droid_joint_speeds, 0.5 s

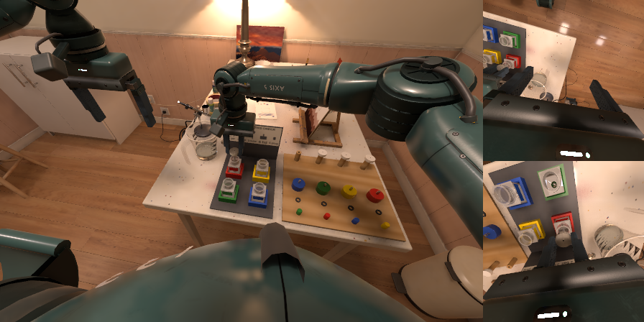R joints 97 -7 -105 62 -76 80 -113, 487 96 116, 0 0 -100, 1 100 0, 28. L joints 112 68 -90 112 106 -106 46, 390 314 270, 0 0 -100, 0 100 0, 110. Torso joints 296. Base. Camera 107 13 492, 66 11 -74, 16 -99 0

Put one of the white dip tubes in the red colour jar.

[-0.08, -0.02, -0.05, -0.03, -0.05, -0.07, 0.00, 0.63, 0.00, 0.00, 0.00, 0.00, 0.00, 0.00, 0.00, 0.00, 0.000, 0.000, 0.000, 0.000]
